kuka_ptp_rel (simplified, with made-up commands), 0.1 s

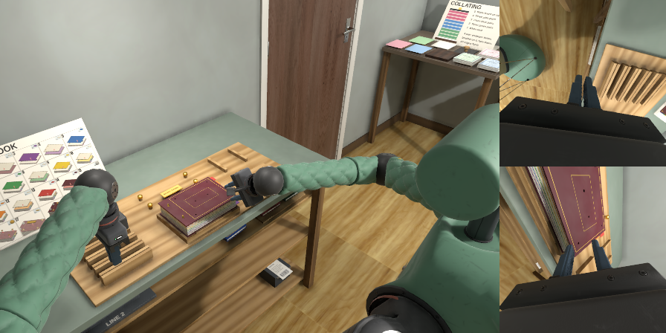R joints 61 37 -67 124 22 -92 -19, 768 -71 917, 79 0 -62, 62 0 79, 34. L joints 114 65 -109 115 99 -88 -42, 687 375 1004, 1 0 -100, 100 0 1, 6. Torso joints 582. Base. Camera -32 616 1733, 60 -57 -56, -70 -72 -1

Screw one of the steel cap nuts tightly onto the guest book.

R: PTP_REL {A1 0.54, A2 -0.14, A3 1.19, A4 -1.74, A5 4.89, A6 -0.93, A7 -1.42}
L: GRIP(7.8)
